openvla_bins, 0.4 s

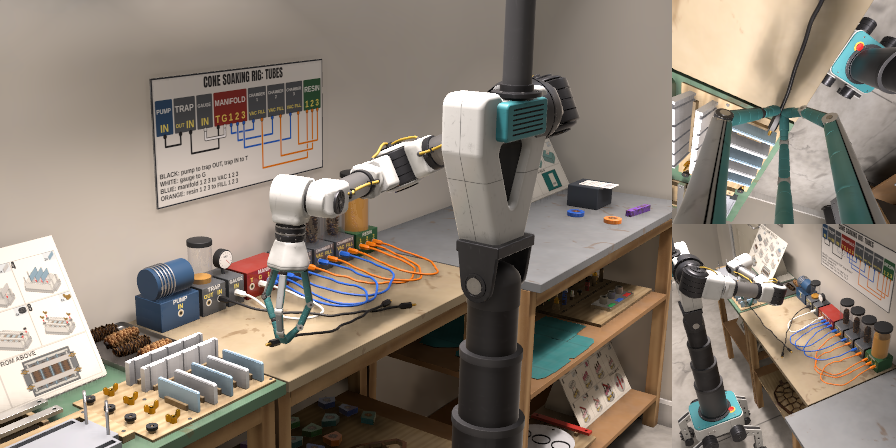R -103 229 1874, -6 98 20, 73 18 -66, 0, tips 0 -13 199, 2 1 199, -4 3 197. Base. Camera 1634, 0 -96 -26

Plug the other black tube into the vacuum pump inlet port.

65 111 151 126 187 148 10 128 118 133 139 134 136 116 135 136 128 128 128
